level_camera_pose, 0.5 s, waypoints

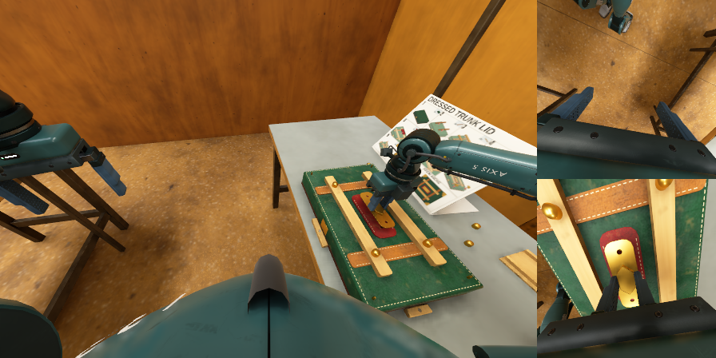R 325 431 320, 1 100 -1, 99 -1 17, 27. L -330 244 200, 0 100 1, -94 0 -34, 110. Base. Head 0 45. Camera 547, 0 71 71, 100 0 0
R581608330501600499599499517027 L417561300500600501406500466110 B500500500 E500500

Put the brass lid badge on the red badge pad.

R581611330501600499599499517002 L417561300500600501406500467110 E499500
